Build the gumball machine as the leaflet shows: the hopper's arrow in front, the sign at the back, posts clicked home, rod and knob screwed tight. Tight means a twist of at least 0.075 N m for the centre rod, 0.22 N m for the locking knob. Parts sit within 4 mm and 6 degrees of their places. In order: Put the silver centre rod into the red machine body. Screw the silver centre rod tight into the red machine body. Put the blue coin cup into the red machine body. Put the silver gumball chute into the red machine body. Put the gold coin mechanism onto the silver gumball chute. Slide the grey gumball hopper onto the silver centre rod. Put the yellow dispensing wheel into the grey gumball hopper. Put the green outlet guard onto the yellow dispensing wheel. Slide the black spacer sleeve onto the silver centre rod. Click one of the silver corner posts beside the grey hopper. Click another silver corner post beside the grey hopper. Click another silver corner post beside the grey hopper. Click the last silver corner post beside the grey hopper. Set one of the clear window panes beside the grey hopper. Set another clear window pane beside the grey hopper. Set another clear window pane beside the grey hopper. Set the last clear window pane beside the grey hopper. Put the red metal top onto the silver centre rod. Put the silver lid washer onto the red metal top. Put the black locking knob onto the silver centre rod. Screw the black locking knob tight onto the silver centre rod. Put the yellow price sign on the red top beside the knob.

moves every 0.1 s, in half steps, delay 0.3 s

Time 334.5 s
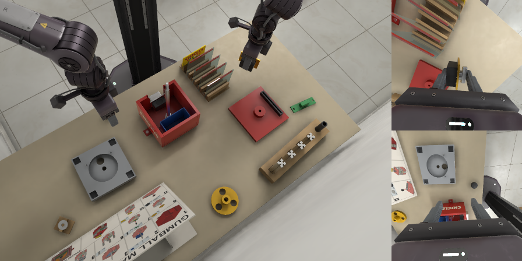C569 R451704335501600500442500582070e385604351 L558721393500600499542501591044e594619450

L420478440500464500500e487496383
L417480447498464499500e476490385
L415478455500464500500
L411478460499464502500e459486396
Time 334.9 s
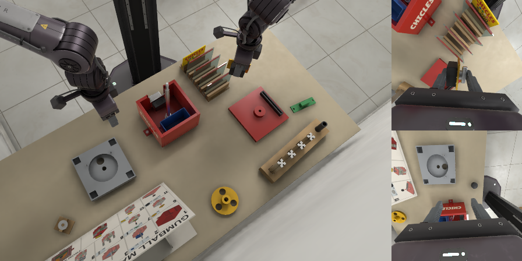C569 R451704334501600500442500582070e385604351 L544713378500600500518500598044e593619427

Re503500499 L408478465499464502500e449472396
L407478469500464500500e437470400
L406478476500464500500e430464407
L401478482500466500500e424470416
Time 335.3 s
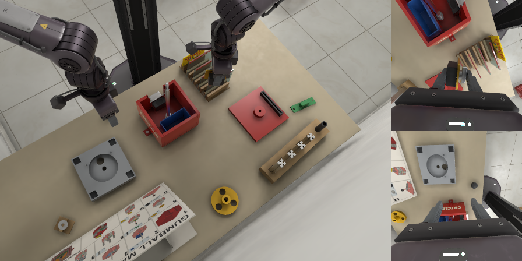C569 R451704335501600500442500582070e385604351 L524709368500600500490500600044e584615404

L400478491499466502500e417468426
L402482499499468502500e415480436
L404496503499470502500e420502444
L411520511500472500500
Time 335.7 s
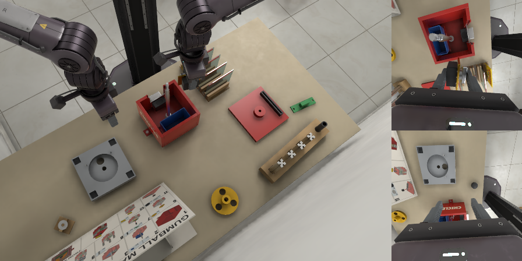C569 R451704335501600500442500582070e385604351 L503704364500600500465500594044e567608385

L437550508500478500500
L464572507499482502500
L485564504
L499542502
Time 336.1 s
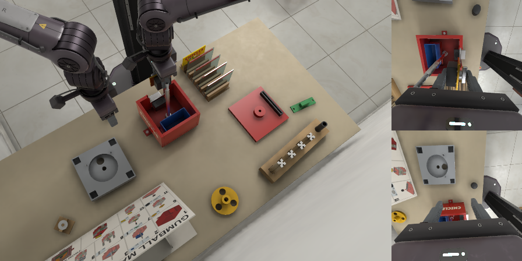C569 R450704335501600500442500582070e385604351 L484709365501600500446501584044e551612373

L503520502500500500500
hold
L501498503
hold
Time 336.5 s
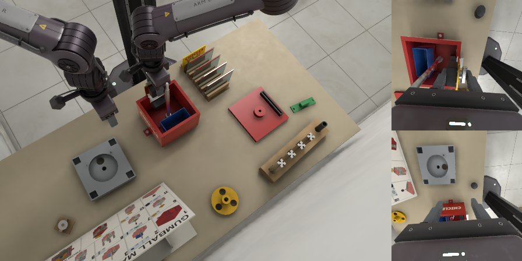C569 R451704335501600500442500582070e385604351 L482720365500600500443500582044e548619372

hold
hold
L503498502
L505498503
hold
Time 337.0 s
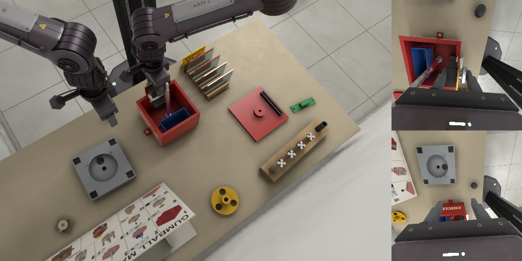C569 R451704335501600500442500582070e385604351 L482720365500600500443500582044e548619372

hold
hold
L499506502500498500500
L501514503
L501516503e498506499
